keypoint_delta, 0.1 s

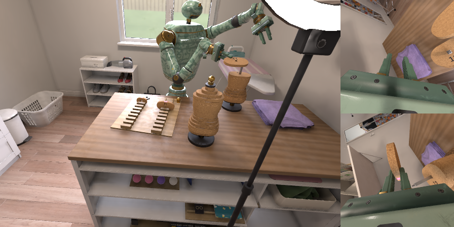R 386 275 1110, 67 21 -71, -1 96 28, 15. L 579 157 1106, 23 70 -68, -41 70 58, 29. Base. Camera 1443, 2 53 85, 100 -5 0

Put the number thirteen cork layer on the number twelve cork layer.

R547509543488481492489469480 L500500500 B500500500
